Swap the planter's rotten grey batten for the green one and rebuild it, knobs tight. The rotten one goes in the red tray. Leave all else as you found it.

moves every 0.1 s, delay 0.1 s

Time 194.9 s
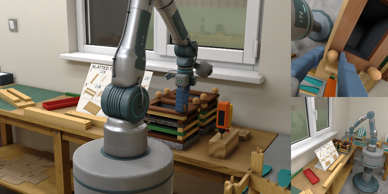C515 R539619631500600501570500571044e497490575

R504499490499564499500
R501498489499564500500
R498499491499555500500
R496499494500540500500
R496499497499523499476
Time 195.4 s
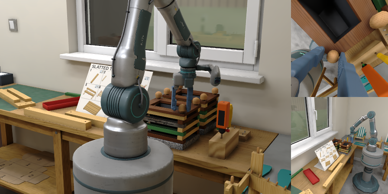C515 R540619627500600500599500486044e496489573

R497499498499510500500
R497499499500502500500
R498499499
hold
hold
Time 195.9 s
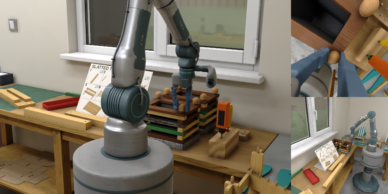C515 R540619626501600500596499472030e496489573

R498498500500487500500
R498498503500464500500
R498498505500446500500
R497497506500440500500
R495497505500439500500
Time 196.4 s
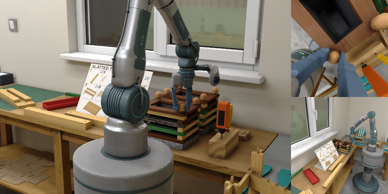C515 R539619629501600500594499533030e496489574

R494497505500438501500
R493497504500438501500
R492497502500438501500
R492497501500439501500
R492497499500439501500
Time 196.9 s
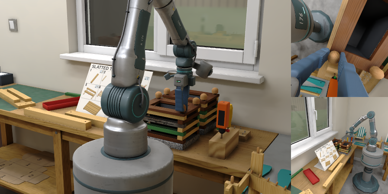C515 R537619631501600500527500596030e495489574

R492497498500439501500
R493497497500438501500
R493497495500438501500
R495497494500439501500
R496497493500440501500
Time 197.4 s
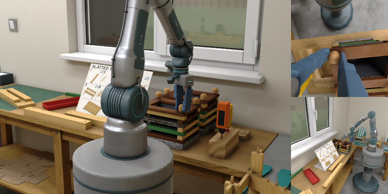C515 R533619630500600500428500569029e493489573

R497496493500440501500
R499496493500440501500
R500496493500439501500
R502496493500439500500
R503496494500440500500
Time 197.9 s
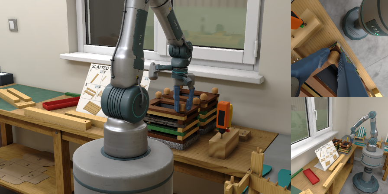C515 R532619626500600500404500471029e492488570

R504496495500440500500
R505496496500440500500
R506496497500440500500
R506496499500440500500
R506496500500439500500
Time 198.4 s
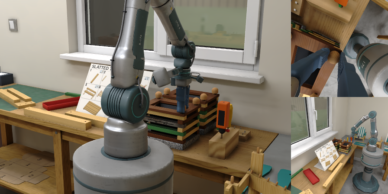C515 R535619623500600500479499402029e493488570

R506496502501439500500
R504496502501452500500
R501496501501475500500
hold
hold
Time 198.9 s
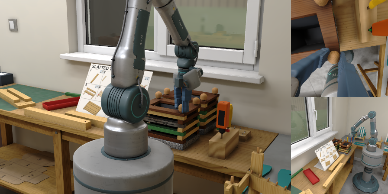C515 R538619624500600499552499415029e494489571

hold
R498496500500500500514
hold
hold
hold
R498497500501501500500
